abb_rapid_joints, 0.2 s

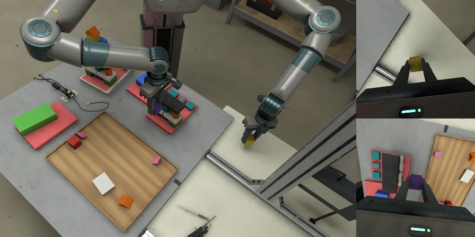R joints 81 36 -99 121 -104 82 45, 490 -141 191, 0 -1 -100, 66 -75 1, 38. L joints 86 35 -124 86 -92 53 -130, 632 272 66, 1 0 -100, 5 100 0, 38. Torso joints 815. Base. Camera 1087 -263 1015, -53 21 -82, 21 97 11
T_ROB_R: MoveAbsJ [81.2,36.4,-99.2,120.7,-103.9,81.9,44.9], vmax, fine, tool0;
T_ROB_R: g_MoveTo 37.7;
T_ROB_L: MoveAbsJ [86.3,35.2,-124.2,86.1,-91.6,53.4,-130.2], vmax, fine, tool0;
T_ROB_L: g_MoveTo 37.7;
Set_torso [814.8];
Set_base [0.0,0.0,0.0];

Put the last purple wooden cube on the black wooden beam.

T_ROB_R: MoveAbsJ [80.9,29.1,-97.9,123.7,-103.6,84.8,56.1], vmax, fine, tool0;
T_ROB_R: g_MoveTo 0.3;
T_ROB_L: g_MoveTo 0.0;
Set_base [0.1,0.0,0.0];
